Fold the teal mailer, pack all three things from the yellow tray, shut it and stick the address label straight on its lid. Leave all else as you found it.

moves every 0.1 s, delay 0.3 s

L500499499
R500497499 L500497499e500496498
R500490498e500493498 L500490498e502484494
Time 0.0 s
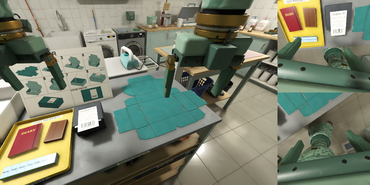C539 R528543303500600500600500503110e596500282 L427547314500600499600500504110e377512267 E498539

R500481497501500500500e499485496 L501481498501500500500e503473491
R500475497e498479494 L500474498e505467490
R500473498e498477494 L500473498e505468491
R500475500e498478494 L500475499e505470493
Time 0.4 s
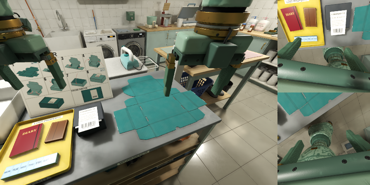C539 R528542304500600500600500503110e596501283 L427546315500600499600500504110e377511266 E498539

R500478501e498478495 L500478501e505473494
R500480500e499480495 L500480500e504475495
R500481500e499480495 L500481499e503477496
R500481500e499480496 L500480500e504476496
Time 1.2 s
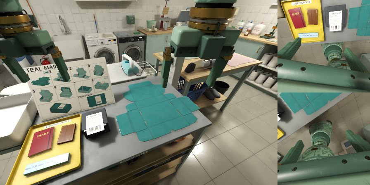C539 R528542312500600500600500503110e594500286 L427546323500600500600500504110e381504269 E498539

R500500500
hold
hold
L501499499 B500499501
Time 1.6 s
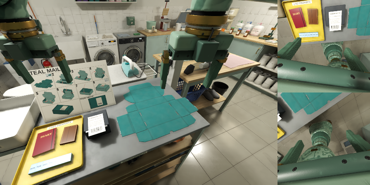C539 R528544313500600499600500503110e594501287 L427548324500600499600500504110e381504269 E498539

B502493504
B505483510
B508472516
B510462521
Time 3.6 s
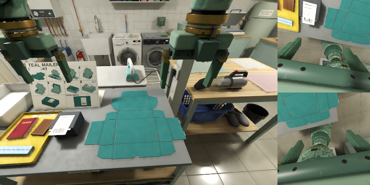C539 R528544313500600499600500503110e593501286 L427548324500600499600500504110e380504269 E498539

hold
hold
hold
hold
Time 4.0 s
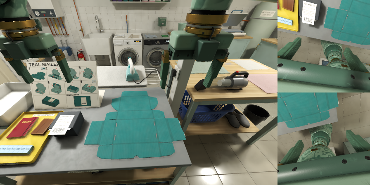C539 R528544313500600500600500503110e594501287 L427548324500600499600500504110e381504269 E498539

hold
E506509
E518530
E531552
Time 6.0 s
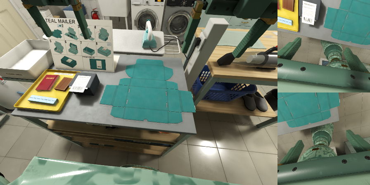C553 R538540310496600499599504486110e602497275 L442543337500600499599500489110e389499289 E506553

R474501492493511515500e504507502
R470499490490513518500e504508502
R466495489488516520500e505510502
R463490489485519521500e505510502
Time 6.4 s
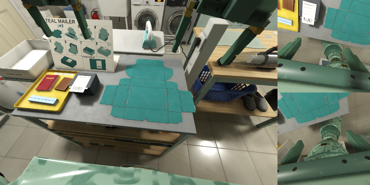C553 R530541308480598494595518474110e603499276 L442543337500600499599500489110e389499289 E506553

R461485490481521523500e505510502
R460479491476524525500e506512502
R461472494471527526500e507513501
R463465499466529526500e507513501
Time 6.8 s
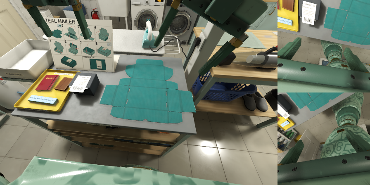C553 R515538304451586485577535447110e604502277 L442543337500600499599500489110e389499289 E506553

R467459506461530527500e506514502
R473456514455531527500e507514501
R481457524450531526500e507515501
R490460534446531526500e508518501
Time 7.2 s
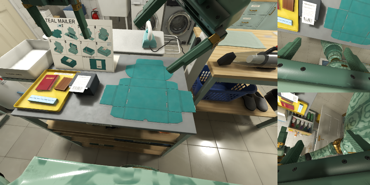C553 R500528302422559480543528414110e606506277 L442543337500600499599500489110e389499289 E506553

R499466544443530527500e508517500
R509475552439530527500e507517500
R517488558436530527500
R525503560435530527500
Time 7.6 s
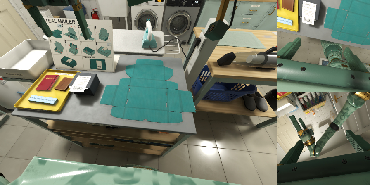C553 R492509314400510500496458409110e609513278 L442543337500600499599500489110e389499289 E506553

R531520557436529526500
R537536552436529526500
R540551543437530526500
R541563532439531524500
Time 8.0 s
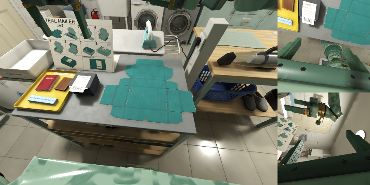C553 R498505335408492538496404471110e611517278 L442543337500600499599500489110e389499289 E506553

R541569518442531521500
R540573504444532518500
R539574490447532514500e504508497
R537571478451531511500e504511497
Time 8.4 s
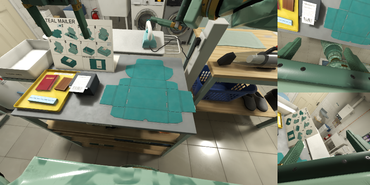C553 R516529354436519574544429556110e614525277 L442543337500600499599500489110e389499289 E506553

R534565469456530507500e503511498
R531557463459529504500e503508498
R529549459463526501500e502506498
R527541457467524498500e501507499
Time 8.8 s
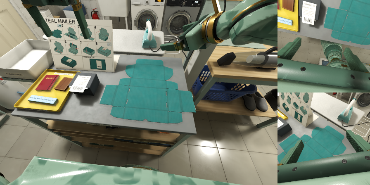C553 R532559349461563568581488557110e616530275 L442543337500600499599500489110e389499289 E506553

R525534456470521496500e501508499
R522526459474518495500e501506499
R519520463478516494500e500505500
R517515467481513494500e500505500
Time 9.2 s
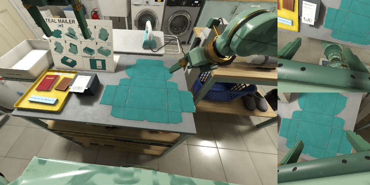C553 R544578332480590539597511523110e617534274 L442543337500600499599500489110e389499289 E506553

R515511471484511494500e500504500
R513508476487509495500e501503499
R510506480490506496500e500502499
R507503486493504496500e500502500
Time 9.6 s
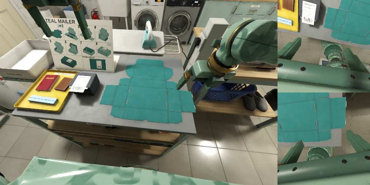C553 R551586317493599514600507499110e618536273 L442543337500600499599500489110e389499289 E506553

R505501491495503497500
R502501495
R501500498
hold
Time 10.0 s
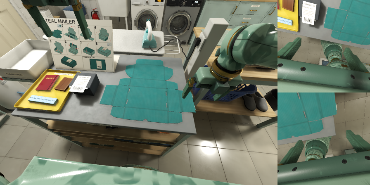C553 R555588310499600502600501490110e618537273 L442543337500600499599500489110e389499290 E506553

hold
hold
R500511500500500500478 L504527494500500500477
R501523499500500500460 L508554488500500500460
R502528499500500500465 L510567485500500500465
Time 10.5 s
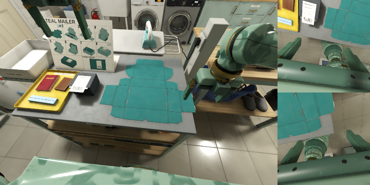C553 R556589309500600500599500489110e618537273 L442543337500600499599500489110e389499290 E506553

R502527499501500500474 L511566484500500500470
R502527499 L511566484
R501527499500500500478 L510564485501500499477
R501527499 L510566485
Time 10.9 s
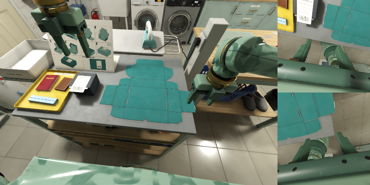C553 R556598308500600500599500489051e619543272 L445565332500600499599500489048e385511293 E506553

R501528499500500500484 L511566484501499499484
R502530499 L512565483
R502532499501499500495 L512565483
R501535500 L510566485
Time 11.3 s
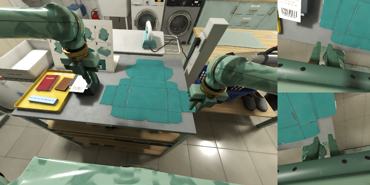C553 R557609308500600500599500489008e618550271 L450593326500600499599500489002e386524298 E506553

R500535500 L507562489
R500526500 L504544494
R500516500 L501523498
R500511499 L500512500
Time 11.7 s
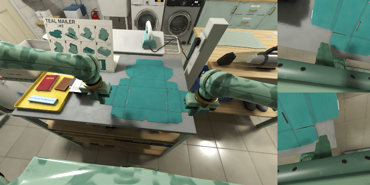C553 R557622308501600500600499490000e617556270 L454617320500600500600500490000e389535302 E506553

R500510499 L499510500
R500506500 L500506500
hold
hold
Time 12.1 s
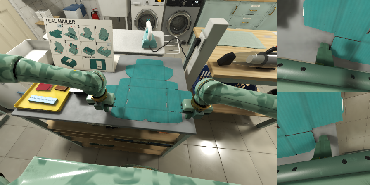C553 R557631308500600500600500490000e616561269 L455631318500600500600500490000e392543303 E506553

R497503500 L503502500
R494503501 L506502500
R492503501500500501500 L508502500500501500500
R491503501 L508502501
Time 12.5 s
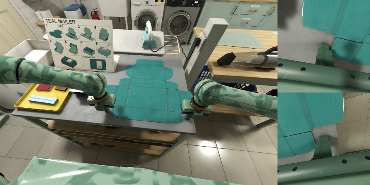C553 R557631308501600500600499490000e616561270 L455631318500600500600500490000e392544304 E506553

R491503501 L509502501
R492503501 L510502501500500499500
L508496501
L508488501
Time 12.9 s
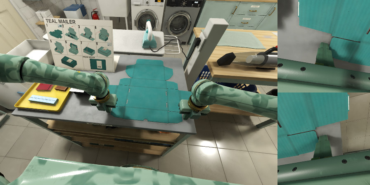C553 R554631308501600500600499490000e614561272 L458631318499600500599501489000e395544306 E506553

L512479500
L519472498
L531471496499500493500
L544476495499501488500
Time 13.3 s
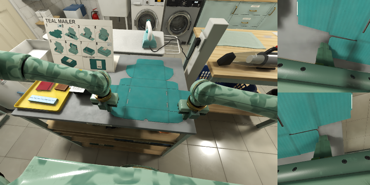C553 R554631308502600500600498490000e614561272 L459627318498600500599502489000e396541306 E506553

L555492494498501485500
L554508495498500484500
L543522496499500486500
L531533497499500489500
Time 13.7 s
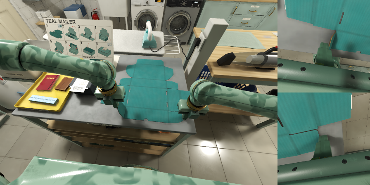C553 R554631308501600500600499490000e613561272 L475618317510599499599490489000e401538310 E506553

L516529499500500493500
R496502500 L505519500
R494497500 L500509500
R490491501
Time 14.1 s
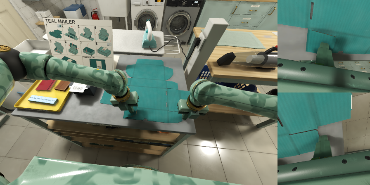C553 R554631308501600500600499490000e613561272 L489629315525597497596475489000e407550311 E506553

R486480501
R480472501
R468470502501499507500e492494512
R502504501500500500500e501502498 L500501501500500500510
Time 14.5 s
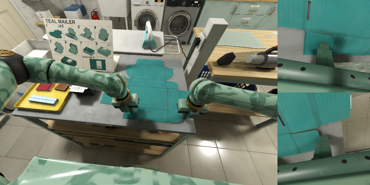C553 R552628309502600500599498490000e613560274 L488629315525597498596474489000e406551311 E506553

L500500501500500500505
L501501501
L500501499500500499500
L499501499
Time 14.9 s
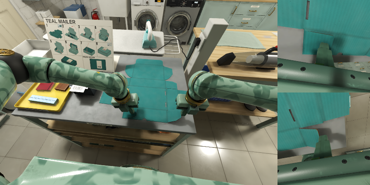C553 R552625308503600500599497490000e613558274 L488628315525597498596475489000e407550311 E506553

hold
hold
R499500500500500501500 L500504500
R498500501500500502500 L500507500
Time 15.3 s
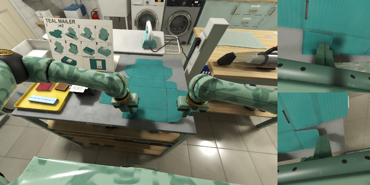C553 R551625309502600500599498490000e613558274 L488628315526597498596474489000e407550310 E506553

R495498501 L500508500
R492494502
R486487502500500501500
R479482502500500503500
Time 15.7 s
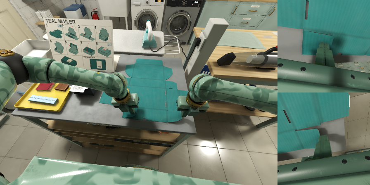C553 R550625309500600500599500490000e613559275 L488629316526597498596474489000e407550311 E506553

R470481503501500507500
R462486504501500511500
R457497505501500513500
R457510505501500513500
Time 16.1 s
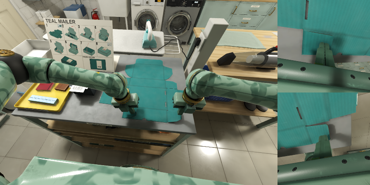C553 R544619310497600501599503490000e611557278 L489629316526597498596474489000e407550311 E506553

R465523504501500511500
R475529503501500508500
R486524502501500505500
R497512501 L499505500500500501500
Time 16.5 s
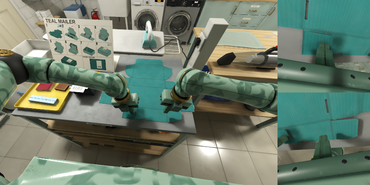C553 R525622312479598502597521490000e603563282 L489629316526597498596474489000e407550311 E506553

R509493501500500497500 L493492502500500503500
R520477501499500491500 L484478505500501507500
R534477503499500488500 L470476511501501510500
R545488505499500487500 L457485515501500512500
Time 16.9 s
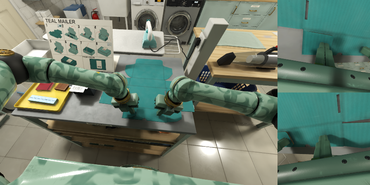C553 R522627312476597503597524490000e601567281 L487628315524597498596476489000e406549310 E506553

R548494512498500488500 L453491521501500513500
R545496521498500489500 L456494528501500512500
R535497532499500492500 L470496538501500508500
R525498541 L482497546501500505500
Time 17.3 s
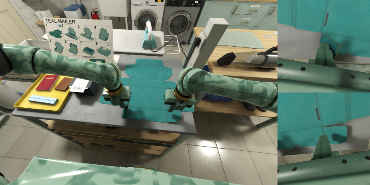C553 R539620315493600501599507490000e607557281 L472621322508600499599492488000e401540309 E506553

R518498546 L491498550
R515499548e484504512 L494498551
R515499548 L495498552
R515499548 L495498552
